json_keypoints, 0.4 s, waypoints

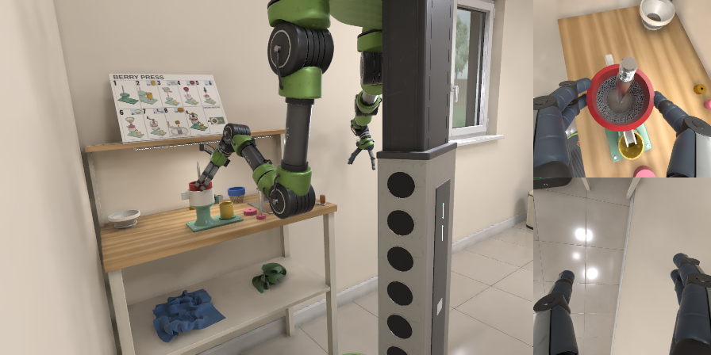R 424 -768 975, 16 14 -98, 99 -7 16, 126, tips 0 -75 146, 12 74 147, -12 74 147. L 576 205 1045, 39 51 -77, 80 -60 0, 76, tips 0 46 145, 12 -47 146, -12 -48 146. Base. Camera -379 836 1255, 69 -70 -18, -72 -69 -7
{"right": {"points": [404.0, -784.3, 1092.4, 351.7, -762.5, 963.8, 495.7, -772.9, 986.5], "thumb": [0.0, -74.9, 145.6], "index": [11.5, 73.6, 146.7], "middle": [-11.5, 73.6, 146.7]}, "left": {"points": [529.8, 144.0, 1136.7, 614.4, 176.4, 1044.4, 537.7, 234.6, 1044.7], "thumb": [0.0, 45.7, 145.2], "index": [11.5, -47.4, 146.5], "middle": [-11.5, -48.0, 146.4]}, "base": [0.0, 0.0, 0.000]}

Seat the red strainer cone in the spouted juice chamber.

{"right": {"points": [405.0, -785.2, 1091.9, 352.7, -763.3, 963.4, 496.6, -773.7, 986.1]}, "left": {"points": [530.4, 145.6, 1135.2, 618.4, 174.1, 1042.5, 534.9, 237.6, 1042.2], "thumb": [0.0, 50.5, 145.2], "index": [11.5, -52.4, 146.4], "middle": [-11.5, -52.7, 146.1]}, "base": [-0.1, -0.4, 0.000]}
